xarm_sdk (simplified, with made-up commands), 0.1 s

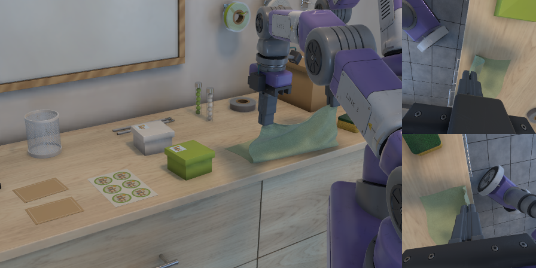R 144 -544 123, -11 10 -99, -70 69 15, 2. L 298 -379 124, 3 -3 -100, 71 -70 4, 2. Camera 208 827 581, 18 -91 -38, -98 -20 1
right.set_servo_cartesian([143.9, -543.9, 123.5, 171.6, -0.4, -134.5])
right.set_gripper_position(15)
left.set_servo_cartesian([298.2, -379.1, 124.1, 177.5, -0.2, 45.5])
left.set_gripper_position(14)

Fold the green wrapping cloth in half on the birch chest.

right.set_servo_cartesian([123.4, -523.9, 134.5, 173.4, -0.3, -134.5])
right.set_gripper_position(0)
left.set_servo_cartesian([280.2, -361.0, 134.1, 184.0, -0.1, 45.5])
left.set_gripper_position(0)
